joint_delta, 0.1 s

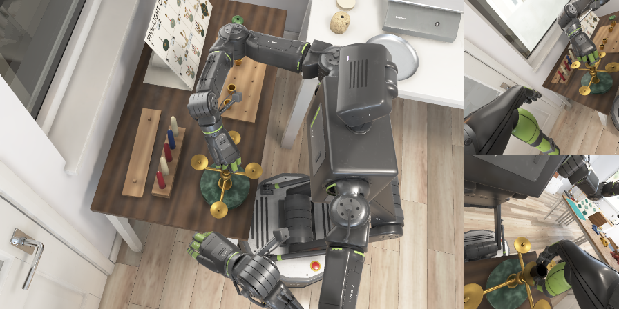R joints 78 25 -71 105 110 -81 -47, 342 9 230, 1 -1 -100, -59 81 -1, 24, tips 14 29 124, 24 67 125, 6 68 125, -10 40 64, -21 39 57. L joints 71 79 -27 115 108 -94 1, 361 324 399, 0 0 -100, -76 64 0, 96, tips 15 12 123, 21 -106 124, 4 -106 125, -13 -107 122, -28 -104 102. Torso joints 406. Base. Camera 382 533 1448, -4 -41 -91, -100 -1 5

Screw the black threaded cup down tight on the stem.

R504565488612375617786484t503515496i499491498m500491497r500500497l501501498 L499502500499501501498500 B500500500
